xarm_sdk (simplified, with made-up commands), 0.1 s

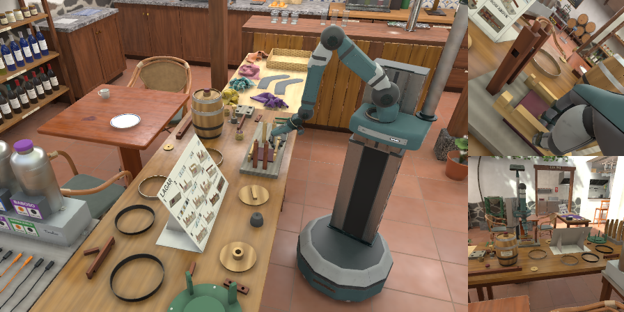R 246 -402 89, 0 -3 -100, 40 -92 3, 6, tips 15 37 125, 21 59 125, 4 59 126. Base. Camera 1553 277 1049, -66 -48 -57, -59 81 0
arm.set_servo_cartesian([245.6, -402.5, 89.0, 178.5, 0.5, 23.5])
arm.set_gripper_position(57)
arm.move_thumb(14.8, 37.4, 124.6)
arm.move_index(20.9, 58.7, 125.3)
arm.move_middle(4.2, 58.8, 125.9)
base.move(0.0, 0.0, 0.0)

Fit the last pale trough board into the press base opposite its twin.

arm.set_servo_cartesian([244.7, -403.0, 83.9, 178.5, 0.5, 23.0])
arm.set_gripper_position(0)
arm.move_thumb(15.4, 57.3, 116.7)
arm.move_index(19.8, 45.9, 120.4)
arm.move_middle(4.8, 51.0, 121.9)
